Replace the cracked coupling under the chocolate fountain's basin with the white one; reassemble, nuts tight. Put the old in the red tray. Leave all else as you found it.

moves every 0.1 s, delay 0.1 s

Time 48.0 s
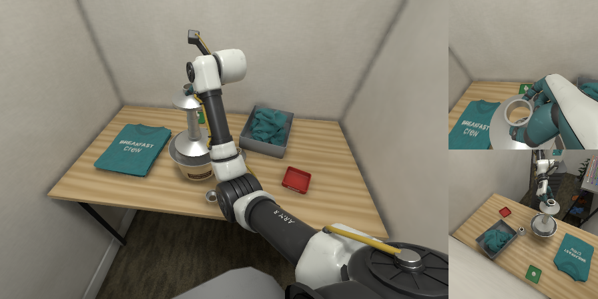C546 R477575400432571519527500596029t515517624i515575625m506546563r490543556l478542551e511601313 E477546

R544469477500517500500
R546473475500518500500
R545479475500518500500
R542491475500518500500
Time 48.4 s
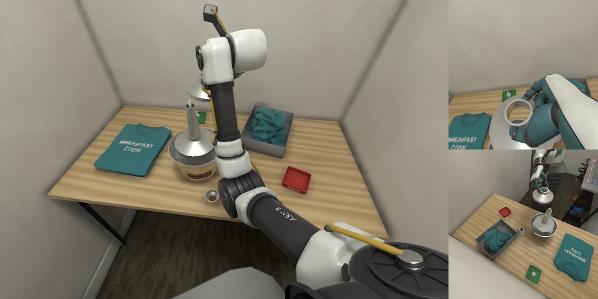C546 R493565393437570533546500589029t515517624i515575625m506546563r490543556l478542551e512600314 E477546

R538507475499518500500
R535523475499517499500
R534534474500517499500
R533540474500516499500
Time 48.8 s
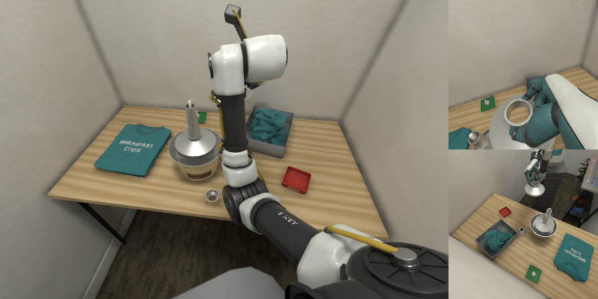C546 R509567384447570547567501574029t515517624i515575625m506546563r490543556l478542551e515606311 E477546

R532542474500516500500
R531543474500517500500
R531542474500517500500
R531542474499516500500
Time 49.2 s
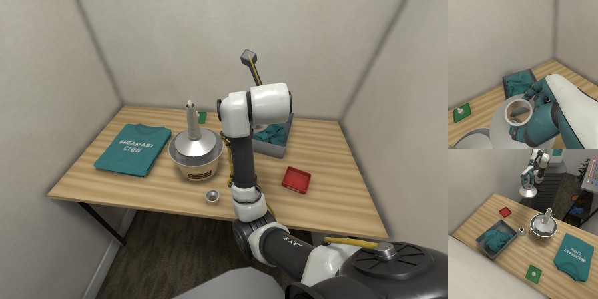C546 R525586374461570560584501555029t515517624i515575625m506546563r490543556l478542551e523624290 E477546

R531541475499516500500
R532541476500516500500
R533540478500516499500
R535538481500515499500
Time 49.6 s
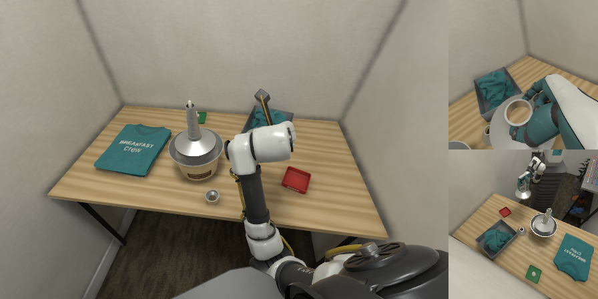C546 R539603365474570567594501535029t515517624i515575625m506546563r490543556l478542551e537633272 E477546

R538538484499515500500
R541537486500514500500
R542537487500514500500
R542536488500514500500
